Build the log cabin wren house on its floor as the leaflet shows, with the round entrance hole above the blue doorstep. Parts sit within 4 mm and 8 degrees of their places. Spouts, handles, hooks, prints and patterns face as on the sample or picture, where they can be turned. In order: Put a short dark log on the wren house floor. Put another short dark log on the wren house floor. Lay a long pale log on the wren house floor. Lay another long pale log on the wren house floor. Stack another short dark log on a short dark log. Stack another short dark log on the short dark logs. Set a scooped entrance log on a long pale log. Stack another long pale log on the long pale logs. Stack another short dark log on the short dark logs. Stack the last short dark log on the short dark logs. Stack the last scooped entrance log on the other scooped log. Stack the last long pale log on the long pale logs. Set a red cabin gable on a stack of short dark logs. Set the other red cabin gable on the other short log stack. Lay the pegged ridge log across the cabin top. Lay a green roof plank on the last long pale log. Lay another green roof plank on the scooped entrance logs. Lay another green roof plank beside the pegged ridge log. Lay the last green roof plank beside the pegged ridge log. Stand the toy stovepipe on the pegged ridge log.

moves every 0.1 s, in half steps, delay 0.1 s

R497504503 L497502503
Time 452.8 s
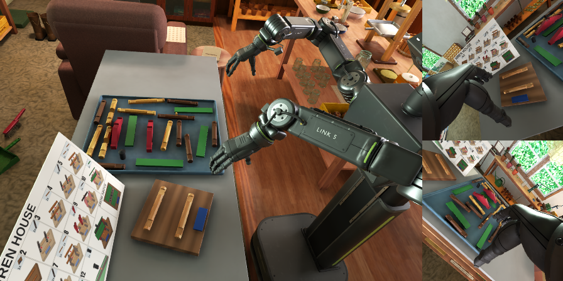C546 R545646477500600500402500482081t513490603i518589604m503590605r489590602l476588586e626621525 L528643364500600500598500518080t513510603i518411604m503411605r489410602l476412586e601587317

Lm500501500
L496502501i498500500m500516499r500509501l500502501
Li497500500m500537488r500536496l502520506
Li496500500m501547468r502554473l505545497
Li497500500m502536463r502544457l506552473
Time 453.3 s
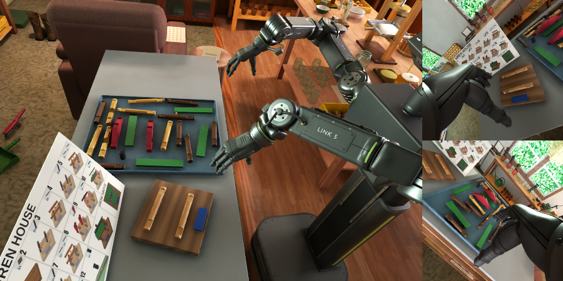C546 R546646477500600500402500482081t513490603i518589604m503590605r489590602l476588586e626621525 L529643364500600500598500518073t513510603i516411604m503438599r489434602l477424590e601587317

Lm501516473r502521462l504533460
Li499500500m501504488
Lm500501494l500500488
Lm500500496r500500498l500500496
Rm500499500 Lm500500497r500499496l500500498
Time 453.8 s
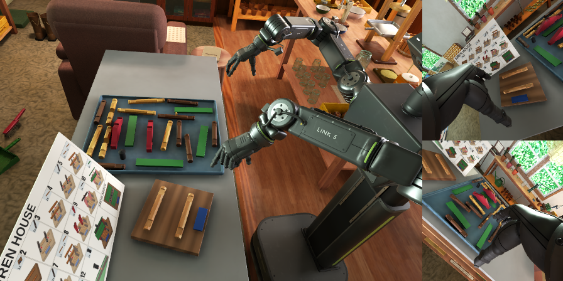C546 R545646477500600500402500482081t513490603i518589604m503590605r489590602l476588586e626621525 L528643364500600500598500518061t513511603i513411604m505463564r491467559l482468552e601587317

Ri498500500m500484499r500491501l500498501 Lr500499497
Ri496500500m500463488r500464495l502480506 Lr500500498
Ri496500500m501453468r502446473l505455497 Lr500500499
Ri497500500m502464463r502456456l506448473
Rm501484473l503467461
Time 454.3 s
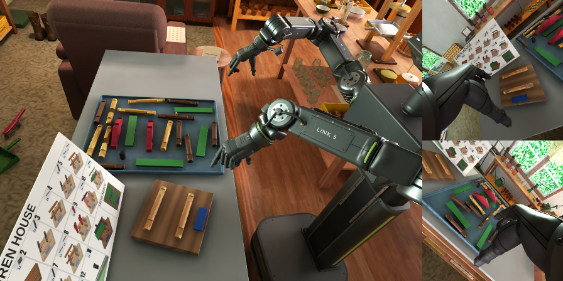C546 R545646477500600500402500482065t513490603i514589604m504545585r490543588l479554589e626621525 L528643364500600500598500518061t513511603i513411604m505463562r491466556l482467550e601587317

Rm501496488l502489470
Rm500499494l500500486
Rm500500496r500501495l501501495
R496504499497500500500t500506501i500495501m500500497r500501496 L499504496t500494501i500506501
R497504494493498499500t500511501i500489501 L504504487501502501500t500489501i500511501
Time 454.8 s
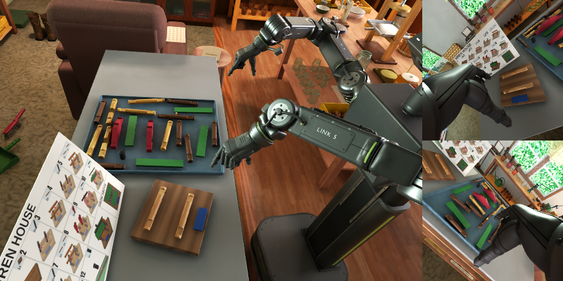C546 R545646477500600500402500482059t513491604i513587604m505537563r491534556l482533551e626621525 L528643364500600500598500518059t513509604i513413604m505463562r491466555l482467550e601587317

R498506484487498496500t500512501i500488501 L513508470501506504500t500489501i500511501
R500510475480496494500t500513500i500487500 L522510455503510508500t500487500i500512500
R501512462472496492500t500512500i500487500 L533512432504516513500t500488500i500513500
R501512450465494490500t500513500i500487500 L545516415507522516500t500488500i500512500e592520375
R502508435452494486500t500505500i500495500 L561518386510530521500t500496500i500505500e626550344
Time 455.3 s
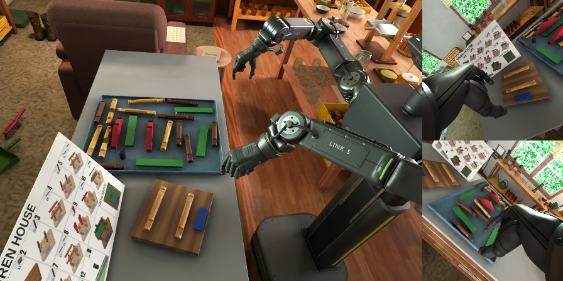C546 R546648471503599487402501480029t513510605i513567605m505537562r491534556l482533550e625622525 L533645354494600503599506511029t513490605i513433605m505463562r491466555l482467550e609589304

R504502419438494483500t501514498i501488498m500500499r500500499l500500499 L578520358514538525500t501487499i501512499m500500499r500500499l500500499e667602314
R504492408423496478500t500499500i500498500m501500500r501500500 L585522345516540527500t499500500i500502500m501500500r501500500e690634319
R504480400412498475500t500502500i500497500m500500501r501500500 L582520354516538527500t500497500i500503500m500500501r500500501e691646352
R498468402406502472500t500506499i500494499m500499500r500500499 L563516388511528520500t500494499i500507499m500500501r500499500e658626400
R491458412405508468500t502526493i503476493m500500498r499500498l500500499 L538512430507518513500t502475493i503524492m500500498r500500498l501500499e611594441
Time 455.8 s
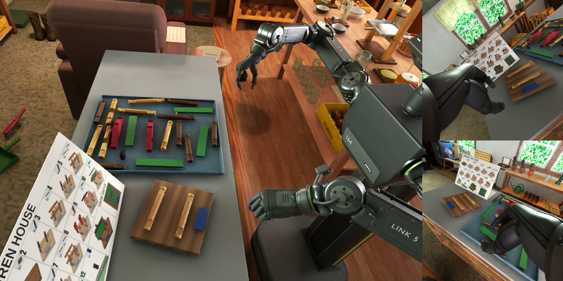C546 R548645452517581443403503476018t513517604i513559605m505536563r492534555l482533550e622625525 L548647328479597516597523489019t513483604i513440605m505463563r492466556l482467550e637608276

R481452425405512465500t500502500i500499500m500500499r499500500l500500501 L515508467t500498500i500502500m500500499r500500499l501500500e568560468
R473446437405516462500t499494502i498508502m500500501r500500501 Li498491502r500500501l500500501
R464442448408520460500 Lt499512503m500500501l500500501
R457442458411522457500m500500501 Li499493501
R449448472415526452500t500498500 L499502499
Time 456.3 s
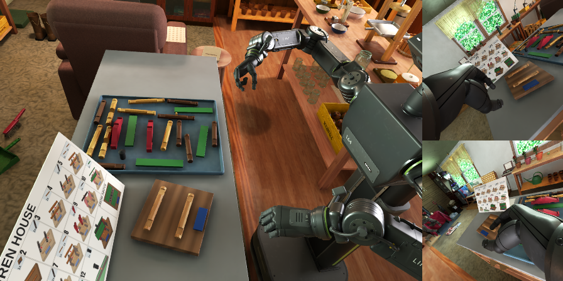C546 R544632437523528407403514481016t512519605i513559605m505536563r492534556l482533550e617630524 L550648324477596518596525485017t513481604i513440605m505463562r492466556l482467550e642614273

R439454485416528448500i500501500
R426466498420532444500
R421478506423534441500
R415496515427536437500
R412512520433538434500
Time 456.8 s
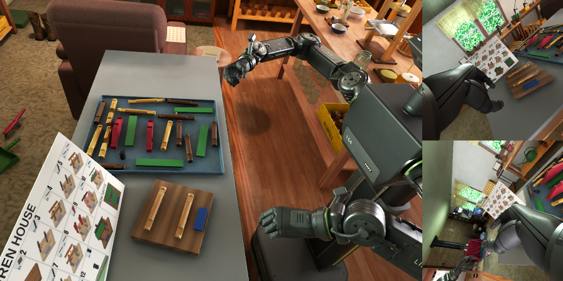C546 R532623435506476403408537485017t513519604i513560605m505536563r492534556l482533550e612636522 L550648323477596518596525485018t513482604i513439605m505463562r492466556l482467550e642614273

R415530523440536433500
R421544526449536432500
R427558526456534434500
R435564523461530437500
R444570520466528441500
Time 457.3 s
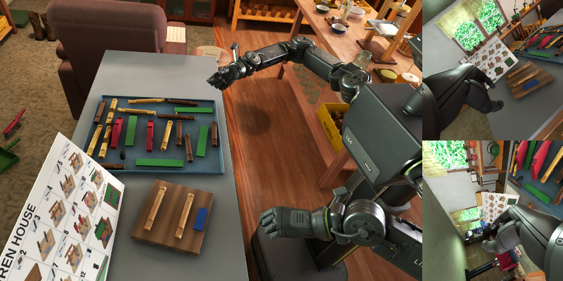C546 R515628439464448423431571485017t513519604i513560605m505536563r492534556l482533550e606637520 L550648323477596518596525485018t513482604i513439605m505463562r492466556l482467550e642614273

R451578522471528441500
R452594523471530432500
R455614523473532422500
R465632519473534414500e464436476
R476644516477534410500e459442471
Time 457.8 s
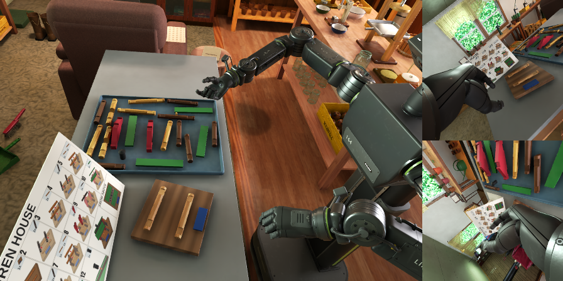C546 R506642442433456441460589479017t513519604i513560605m505536563r492534556l482533550e602629518 L550648323477596518596525485018t513482604i513439605m505463562r492466556l482467550e642614273

R493650510481534405500e460444469
R510650507485532404500e459446465
R530648504488532401500e462450465
R545642505491530401500e466470469
R564634504494528398500e474498480
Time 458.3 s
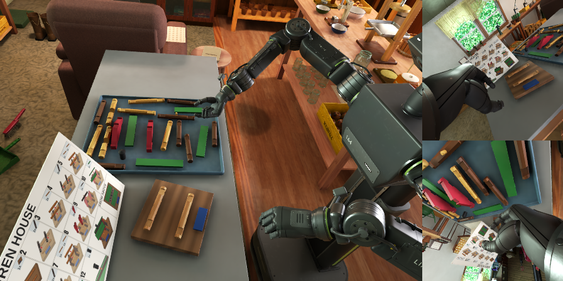C546 R506670444408499461512595471017t513519604i513560605m505536563r492534556l482533550e594619512 L550648323477596518596525485018t513482604i513439605m505463562r492466556l482467550e642614273

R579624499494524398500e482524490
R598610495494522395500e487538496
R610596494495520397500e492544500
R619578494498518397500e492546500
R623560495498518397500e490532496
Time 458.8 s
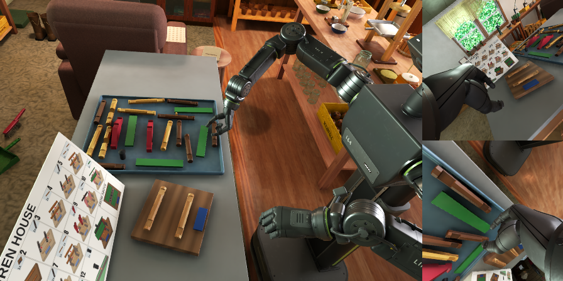C546 R526696444425562476566565461017t513519604i513560605m505536563r492534556l482533550e589625509 L550648323477596518596525485018t513482604i513439605m505463562r492466556l482467550e642614273

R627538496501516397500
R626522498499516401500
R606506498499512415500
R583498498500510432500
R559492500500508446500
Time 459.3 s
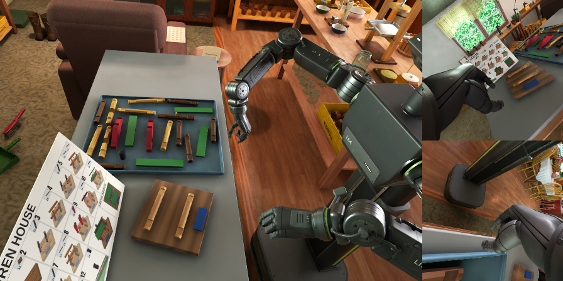C546 R548701444467593481587521455017t513519604i513560605m505536563r492534556l482533550e588628509 L550648323477596518596525485018t513482604i513439605m505463562r492466556l482467550e642614273

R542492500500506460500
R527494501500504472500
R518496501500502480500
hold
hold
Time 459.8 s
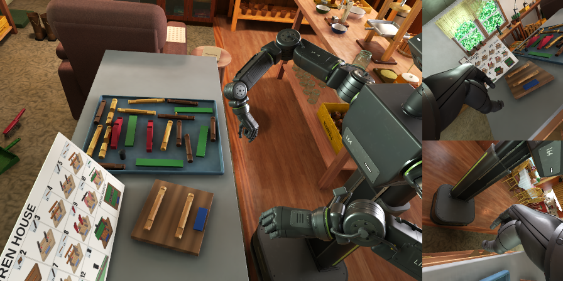C546 R557699443489598481588501452017t513519604i513560605m505536563r492534556l482533550e587629508 L550648323477596518596525485018t513482604i513439605m505463562r492466556l482467550e642614273

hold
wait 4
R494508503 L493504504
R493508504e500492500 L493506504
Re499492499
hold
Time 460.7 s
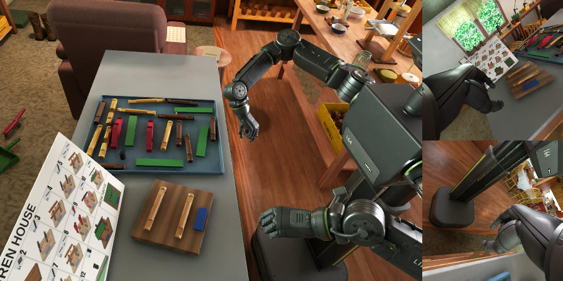C546 R558699443490598481588500452017t513519604i513560605m505536563r492534556l482533550e587629508 L550648323477596518596525485018t513482604i513439605m505463562r492466556l482467550e642614273

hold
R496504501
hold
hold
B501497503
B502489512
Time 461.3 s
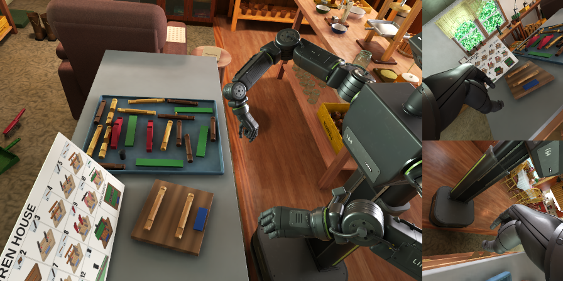C546 R557699444490598481588500452017t513519604i513560605m505536563r492534556l482533550e587629507 L550648323477596518596525485018t513482604i513439605m505463562r492466556l482467550e642613273

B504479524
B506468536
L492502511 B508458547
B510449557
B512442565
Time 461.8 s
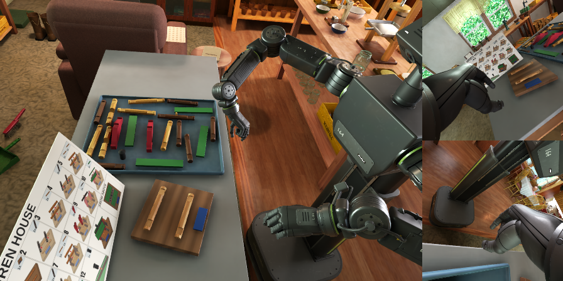C546 R545699445493598480594500465017t513519604i513560605m505536563r492534556l482533550e565629512 L555648325475596514597525499018t513482604i513439605m505463562r492466556l482467550e652613288

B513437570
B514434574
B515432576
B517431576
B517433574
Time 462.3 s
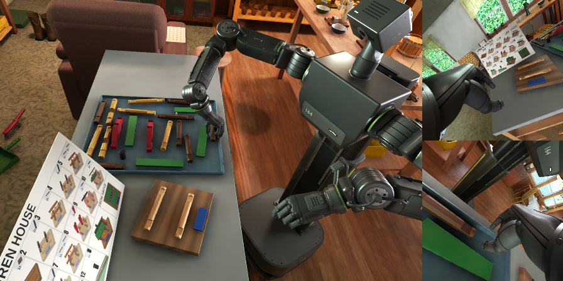C546 R523700445499598478599499488017t513519604i513560605m505536563r492534556l482533550e532628513 L560648331473596507594525522018t513482604i513439605m505463562r492466556l482467550e667615313

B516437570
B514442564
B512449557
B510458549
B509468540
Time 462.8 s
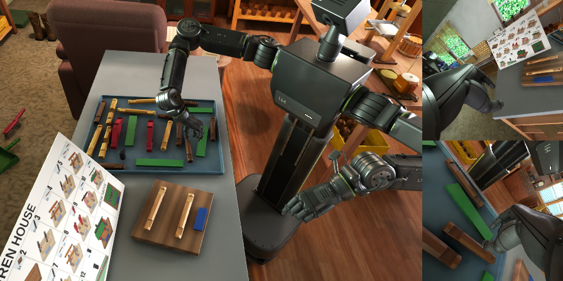C546 R503700436503598480599499511017t513519604i513560605m505536563r492534556l482533550e494628506 L566650333472596502587524543018t513482604i513439605m505463562r492466556l482467550e675616345

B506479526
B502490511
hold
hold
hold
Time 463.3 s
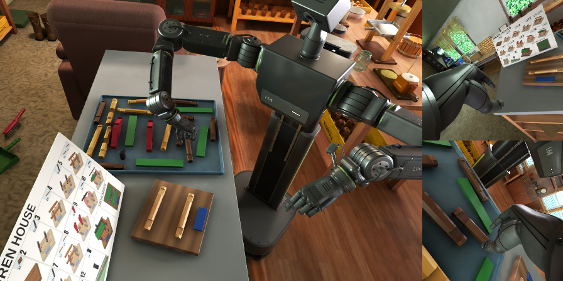C546 R499700434504598479598499518017t513519604i513560605m505536563r492534556l482533550e482627504 L568648337471596499584526549018t513482604i513439605m505463562r492466556l482467550e680618358

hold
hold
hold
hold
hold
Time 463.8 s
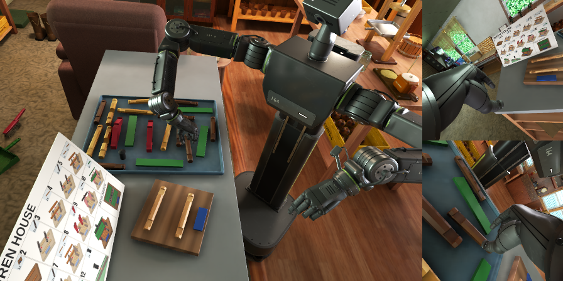C546 R499700433504598479598499517017t513519604i513560605m505536563r492534556l482533550e483628502 L568648335472596500584525549018t513482604i513439605m505463562r492466556l482467550e676616355

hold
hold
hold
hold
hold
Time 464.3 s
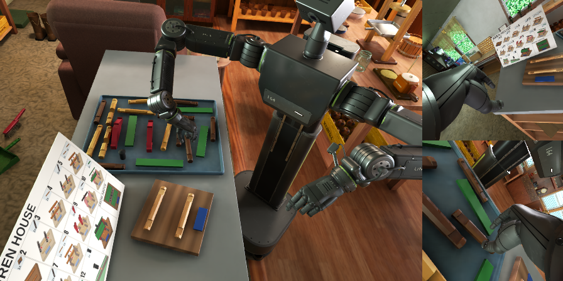C546 R499700435504598479598499518017t513519604i513560605m505536563r492534556l482533550e483628504 L569648337471596499584525549018t513482604i513439605m505463562r492466556l482467550e679617358

R501512501 L500502500 B500500500
R503524506500502500500
R506538508
R510546510500504500500
R511548506
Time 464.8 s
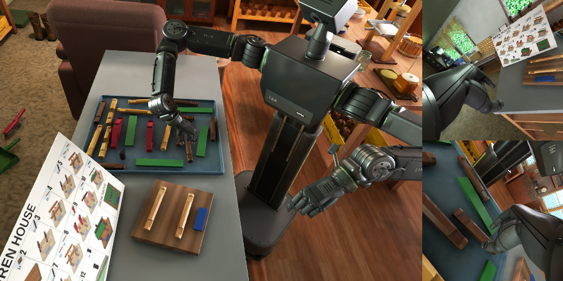C546 R499704435504598479599499517017t513519604i513560605m505536563r492534556l482533550e483629504 L568648337472596499584525549018t513482604i513439605m505463562r492466556l482467550e678616357

R511542503
R510532501
R507522501
hold
hold
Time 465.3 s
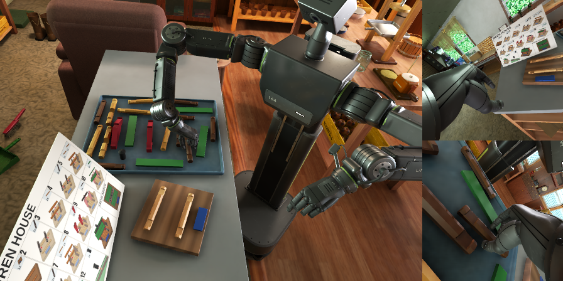C546 R500710436504598480599499516017t513519604i513560605m505536563r492534556l482533550e482632503 L569648337471596500584525549018t513482604i513439605m505463562r492466556l482467550e678617358

hold
Rt500503500i500498500
Rt500505500i500495500
Rt500505500
Rt500504500i500495500
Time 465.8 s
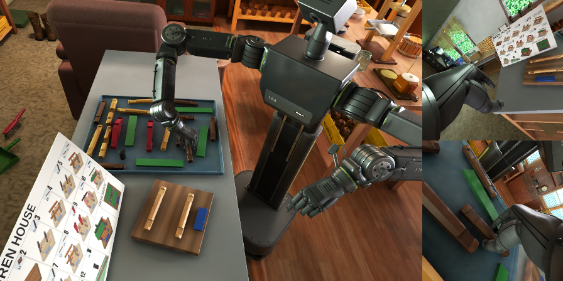C546 R500710436504598480599499516012t513522604i513557605m505536563r492534556l482533550e482632503 L568649337472596500584525549018t513482604i513439605m505463562r492466556l482467550e678617357

Rt500504500i500495500
Rt500504500i500495500
Rt500502499i500498499
Rt500506498i501494498m500500498r500500498l500500498
R503500500t500507498i501493498m500500497
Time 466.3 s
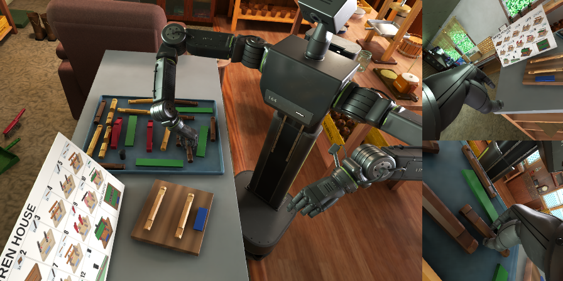C546 R500710436504598479599499516008t513524604i513554605m505536562r492534555l482533550e482632503 L569648337471596500584525549018t513482604i513439605m505463562r492466556l482467550e678617357

R503490500t500508498i501492498r500500497l501500498
R503476500501502501500t501507498m500500497l501500498
R503458494501508501500i501493498m500500497r500500498e503482506
R503444489501516501500r500500498l500500498e501476507
R501432473500526500500m500500497r500500498l500500498
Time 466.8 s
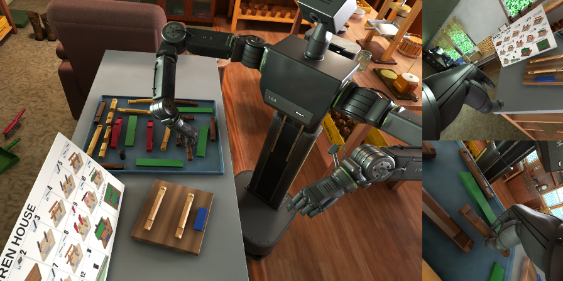C546 R500706435503598480599500514008t513525604i513553605m506537558r492534552l483533547e482631504 L568648337472596500584525549018t513482604i513439605m505463562r492466556l482467550e678617357

R498426456500536500500
R494428441500544500500m500500498r500501498l500500498
R492434431500548500500
R492442422500552500500
R491450418500552500500e497474463
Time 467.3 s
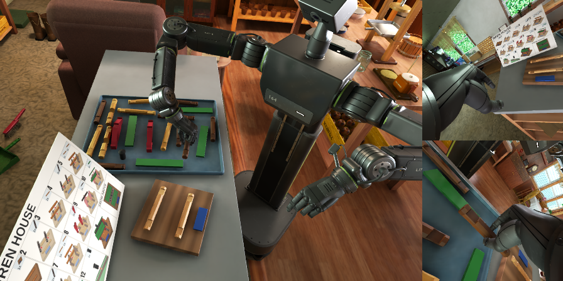C546 R499693426498598480599500489008t513525604i513553605m506537555r492534549l482533545e483626504 L569648337471596500584525549018t513482604i513439605m505463562r492466556l482467550e678616357

R491458415499552501500m500501499r499501499l500501499
R492466414499552501500
R492472414499552501500
R494478415497554500500
R491482415497554500500e501476442
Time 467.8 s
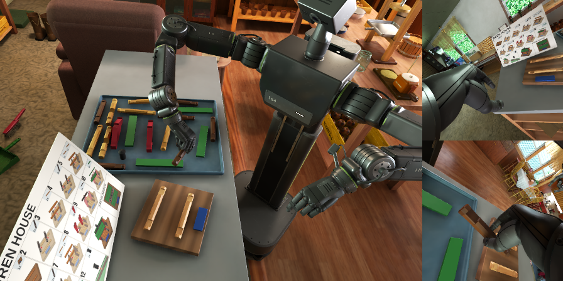C546 R496686409491598482590500456008t513525604i513553605m506538554r491535548l482534544e482621497 L568648337472596500584525549018t513482604i513439605m505463562r492466556l482467550e678617357

R491486415497554500500
R491490415499552501500
R492492414499552501500
R492496414499552501500e509484428
R492500414499554501500e511492426
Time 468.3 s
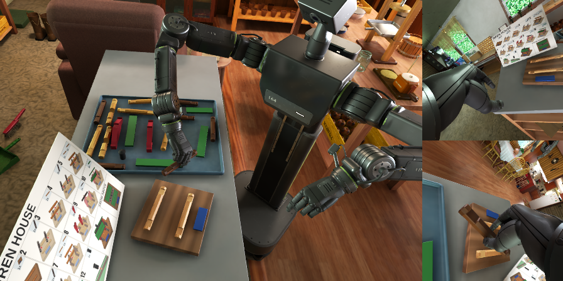C546 R493683393486598486569500428008t513525604i513553605m506538554r491535548l482534544e483615486 L568648337472596499584525549018t513482604i513439605m505463562r492466556l482467550e678617357

R492504414499554501500e514496424
R492506414499552501500e515504419
R494510412499552501500e518510416
R494514412499552501500e519522415
R492520411499552501500e525526409
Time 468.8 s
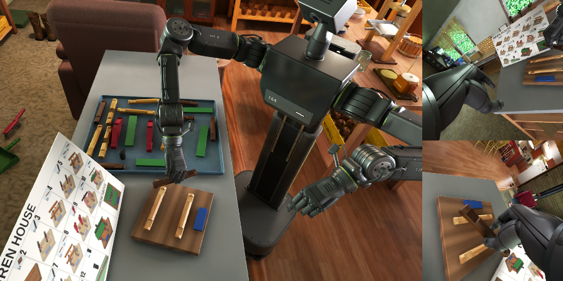C546 R491684376482598492540500408008t513525604i513553605m506538554r491535548l482534544e486612471 L568648337472596499584525549018t513482604i513439605m505463562r492466556l482467550e678616357

R492526411499554501500e532526405
R491532410499554501500e536538404
R492540411500554503500e542548401
R494548415499552501500e546556402
R494554424500548503500e552558405
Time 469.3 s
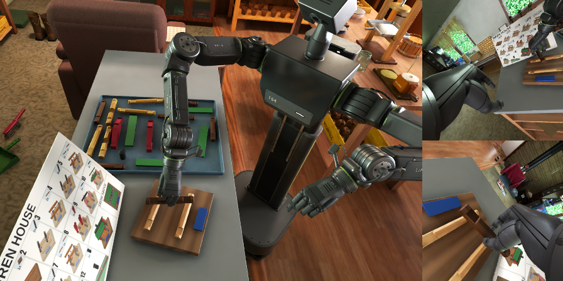C546 R488690358480598500503501400008t513525604i513553605m506538554r491535548l482534544e494618450 L568648337472596499584525549018t513482604i513439605m505463562r492466556l482467550e678617357

R495558436499542501500
R497556452500534503500
R500548469500526503500e532558456
R501538484500518503500e521550470
R503526494499512501500e510540487
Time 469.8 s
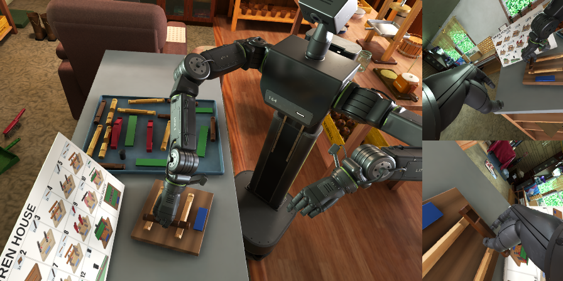C546 R487698348480598504482501402008t513525604i513553605m506538554r491535548l482534544e501625440 L569648337471596500584525549018t513482604i513439605m505463562r492466556l482467550e678616357

hold
hold
hold
hold
R501506504499500501500
R499510507497500503500
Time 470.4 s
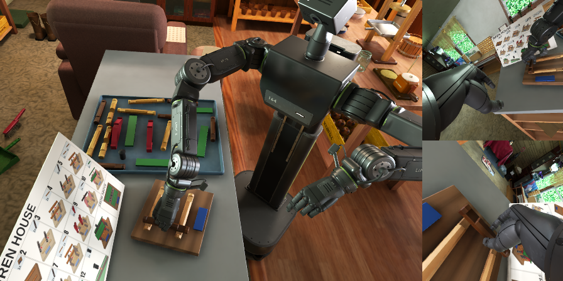C546 R487701347480598504478500403008t513525604i513553605m506538554r491535548l482534544e502629438 L568648337472596500584525549018t513482604i513439605m505463562r492466556l482467550e678617357

R496514507496498501500e492528509 Le483488492
R494516509496498501500e492532509
R499516507496500501500e493534507
R500518506e500526500
R504516504e503520497
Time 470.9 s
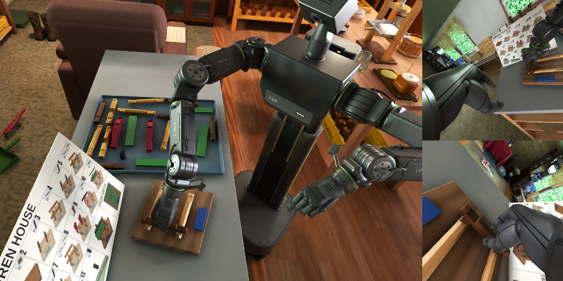C546 R485703348480598502478498402008t513525604i513553605m506538554r491535548l482534544e500631440 L568648337471596500584525549018t513482604i513439605m505463562r492466556l482467550e678616357

R504514504
R506512503
R506510503
hold
Rt500505499i501495499
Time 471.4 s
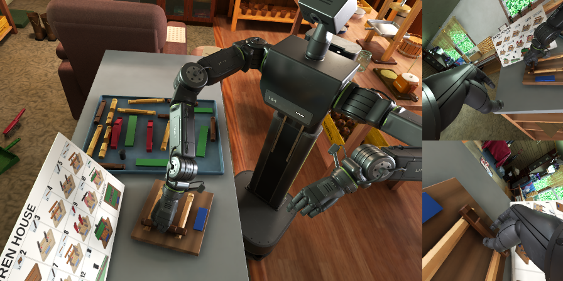C546 R485706348479598502478497403008t513525604i513553605m506538554r491535548l482534544e500633440 L568648337471596500584525549018t513482604i513439605m505463562r492466556l482467550e678617357

Rt500502500i500498500
R504502504t500499500i500501500
Rt500499500i500501500
Rt500498500i500502500
Rt500498500i500503500
Rt500496500i500504500
Ri500504500m500500502r500499502l500499502
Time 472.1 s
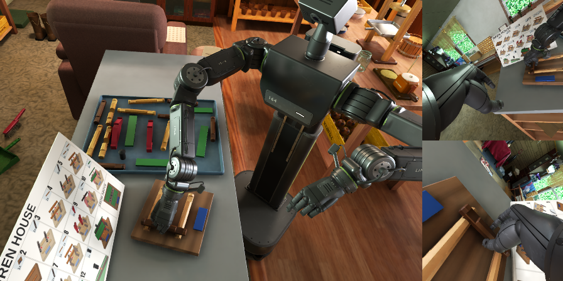C546 R485706348479598502478497403013t512522604i513556606m506538554r491535548l482534544e500634440 L568649337472596500584525549018t513482604i513439605m505463562r492466556l482467550e678617357

Rm500500505r501498503l501498502
Rr500499505l500499504
Rm500500505r500500504
Rm500499504l500500502
Rm500500502r500500502l501500501
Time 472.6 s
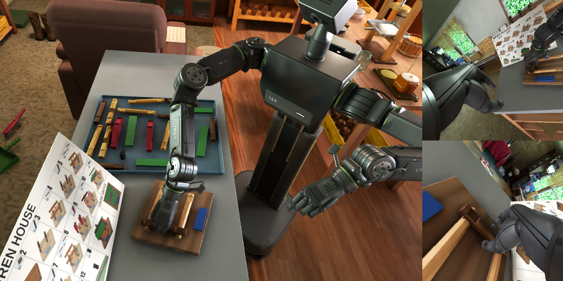C546 R485706348479598502478497403017t512519604i513560606m506537561r491534554l482533548e500634440 L568648337471596500584525549018t513482604i513439605m505463562r492466556l482467550e678617357

Rm499500501r500500502l501500501
Rl500500501
Rm500500501l500500501
Rl500500501
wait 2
R507500504
R511498506
R513498507
R511498506
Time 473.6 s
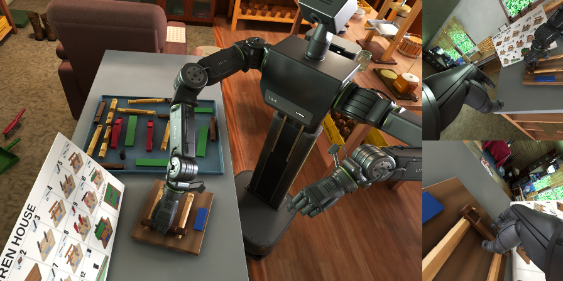C546 R485706348479598501478497403017t512519604i513560606m506537562r491534555l482533550e500634440 L568648337471596500584525549018t513482604i513439605m505463562r492466556l482467550e678617357

hold
hold
hold
R506490503
R504478507500498500500
R497466520497494500500
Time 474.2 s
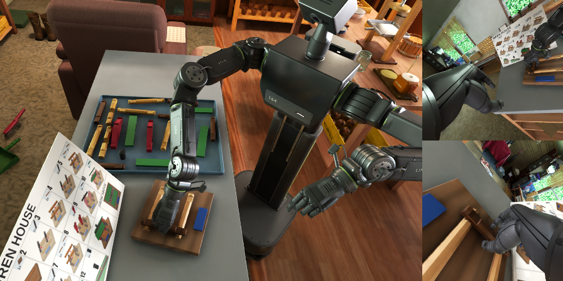C546 R486705348479598501478497402017t512519604i513560606m506537562r491534555l482533550e500633440 L568648337471596500584525549018t513482604i513439605m505463562r492466556l482467550e678617357

R489460540493490499500t500501500i500498500
R478462568486482494500i500499500
R467468594482476493500
R457476615477472492500e430486636
R450482628476472490500
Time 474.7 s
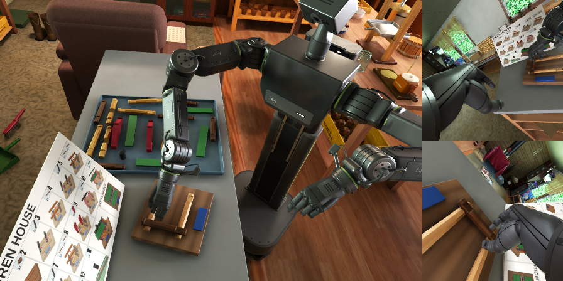C546 R482699358482598493487490401016t512520604i513559606m506537562r491534555l482533550e492629451 L569648337471596500584525549018t513482604i513439605m505463562r492466556l482467550e678617357

R444486630476474490500e451494646
R443486629477476492500e463516646
R436484625479482496500e474530643
R429482621480486500500e487542636
R422480614483492503500
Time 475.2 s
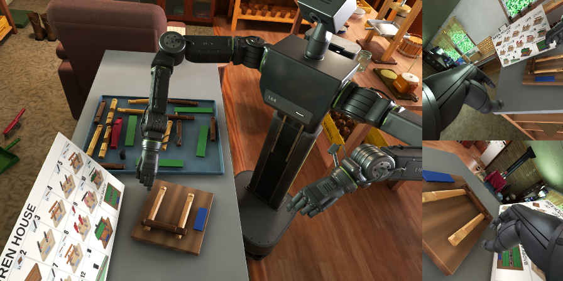C546 R469695381489596476502476403015t512520604i513559606m506537562r491534555l482533550e482629480 L568648337471596500584525549018t513482604i513439605m505463562r492466556l482467550e678617357

R414476607486498506500
R407474600490502507500
R399472591493504507500
R389476579494504509500
R386480564496506507500
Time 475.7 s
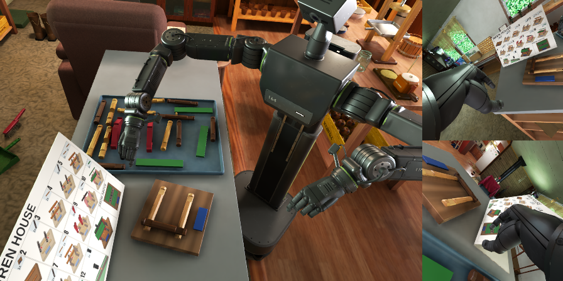C546 R451691400487594468504468405015t512520604i513559606m506537562r491534555l482533550e482636502 L568648337471596500584525549018t513482604i513439605m505463562r492466556l482467550e678617357

R386498547497506509500e500532477
R396518532497506509500e497536455
R418540518499506507500
R442552510
R469550506499504504500
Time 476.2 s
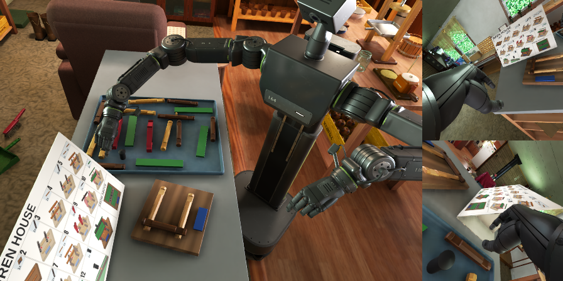C546 R430692408482592466502466406015t512520604i513559606m506537562r491534555l482533550e483642501 L568649337472596500584525549018t513482604i513439605m505463562r492466556l482467550e678617357

R486540503
R497524503
hold
hold
R506500500
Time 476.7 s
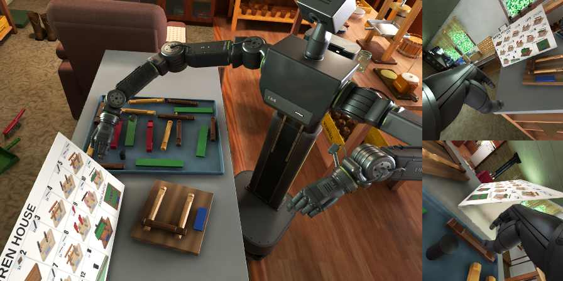C546 R426699408480592466501466406015t512520604i513559606m506537562r491534555l482533550e483647498 L568648337471596500584525549018t513482604i513439605m505463562r492466556l482467550e678617358

hold
hold
R506510500
R504520501
R504534501
